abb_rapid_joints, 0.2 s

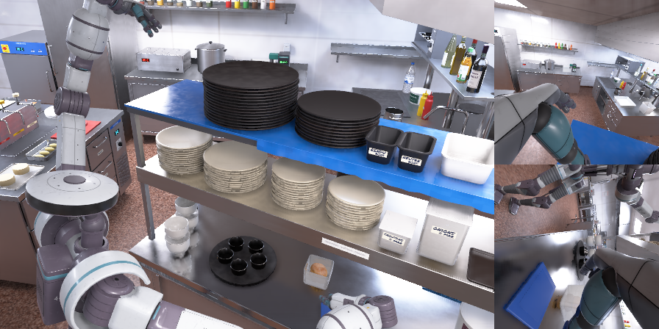R joints 76 46 -56 46 -53 92 26, 815 -417 113, 53 53 -66, -67 74 6, 85, tips 21 -14 152, 21 130 153, 9 54 93. L joints 168 46 -89 52 79 -106 64, 553 531 1022, 51 -36 -78, -59 -81 -1, 119, tips 21 14 152, 30 -130 154, 6 -130 154. Torso joints 540. Camera -107 -1055 1327, 51 70 -49, 81 -58 1
T_ROB_R: MoveAbsJ [76.2,46.1,-55.8,45.6,-52.7,91.9,25.8], vmax, fine, tool0;
T_ROB_R: g_MoveTo 84.9;
T_ROB_R: Set_thumb [21.3,-13.5,151.7];
T_ROB_R: Set_index [21.4,129.5,152.8];
T_ROB_R: Set_middle [8.5,54.0,92.8];
T_ROB_L: MoveAbsJ [168.2,46.3,-88.5,51.6,78.7,-105.7,64.4], vmax, fine, tool0;
T_ROB_L: g_MoveTo 119.0;
T_ROB_L: Set_thumb [21.4,13.6,151.9];
T_ROB_L: Set_index [29.9,-129.6,153.6];
T_ROB_L: Set_middle [5.8,-130.1,154.5];
Set_torso [539.9];

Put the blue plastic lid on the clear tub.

T_ROB_R: g_MoveTo 106.0;
T_ROB_R: Set_thumb [21.3,-27.5,145.7];
T_ROB_R: Set_index [25.5,143.5,145.8];
T_ROB_R: Set_middle [6.5,74.0,123.8];
